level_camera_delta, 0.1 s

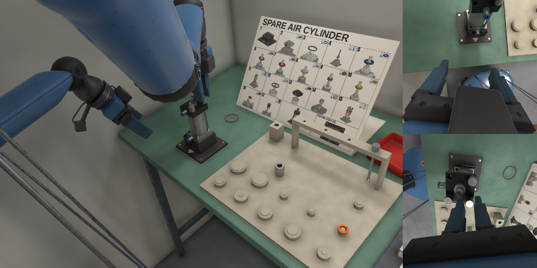R -68 448 743, 0 100 0, 51 0 86, 20. L -237 476 679, 45 86 22, 45 0 -89, 80. Base. Camera 1431, -10 61 78, 99 15 0

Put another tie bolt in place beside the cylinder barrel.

R500499499500445500500 L500500500 B500500500
